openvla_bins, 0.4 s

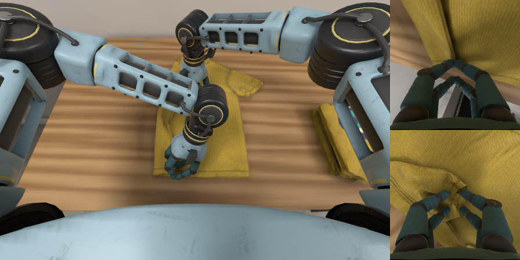R -3 -138 608, 0 47 88, 74 60 -32, 19, tips 18 -17 131, 19 18 131, -19 17 131, -19 -17 131. L -49 108 468, -36 71 61, 93 21 31, 0, tips 18 6 133, 19 -9 133, -19 -5 132, -19 4 132. Base. Head 0 62. Camera 495, 0 -47 -88

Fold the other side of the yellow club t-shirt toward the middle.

128 128 128 128 128 128 16 128 133 128 128 123 128 128 123 128 128 133 128 128 128 128 128 128 128 0 128 128 128 128 128 128 128 128 128 128 128 128 128 128 128 128 128
